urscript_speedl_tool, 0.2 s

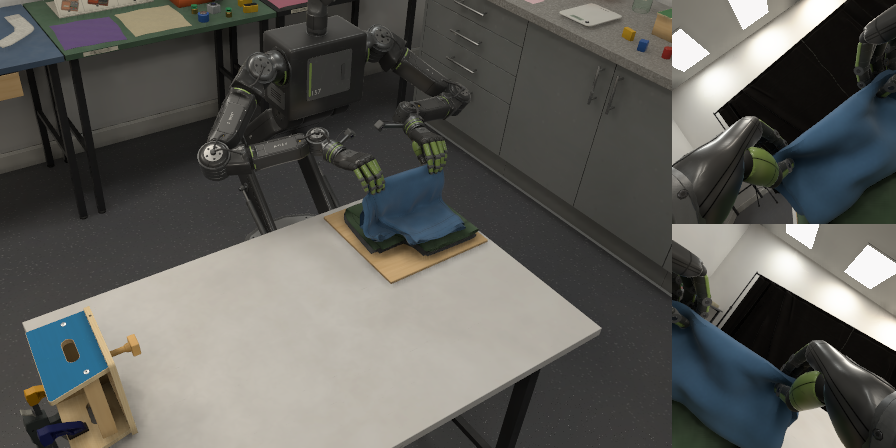R 169 1154 1644, 55 69 -48, 49 -73 -48, 3, tips 17 41 123, 19 60 126, 3 57 126, -13 53 122, -28 53 109. L 324 1158 1747, 24 70 -67, -27 71 65, 2, tips 17 -42 122, 20 -60 126, 4 -58 126, -13 -53 122, -28 -53 110. Base. Camera 1315, 3 62 79, 100 -5 0

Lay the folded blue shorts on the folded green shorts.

speedl(in_tool([0.007, -0.028, 0.003, 0.07, 0.00, 0.01]), a=5) # right
rq_move(255) # right
set_thumb([0.000, 0.000, 0.000]) # right
set_index([0.000, 0.000, 0.000]) # right
set_middle([0.000, 0.000, 0.000]) # right
set_ring([0.000, 0.000, 0.000]) # right
set_little([0.000, 0.000, 0.000]) # right
speedl(in_tool([0.006, 0.028, 0.001, 0.00, 0.00, 0.00]), a=5) # left
rq_move(255) # left
set_thumb([0.000, 0.000, 0.000]) # left
set_index([0.000, 0.000, 0.000]) # left
set_middle([0.000, 0.000, 0.000]) # left
set_ring([0.000, 0.000, 0.000]) # left
set_little([0.000, 0.000, 0.000]) # left
set_base([0.000, 0.000, 0.00])
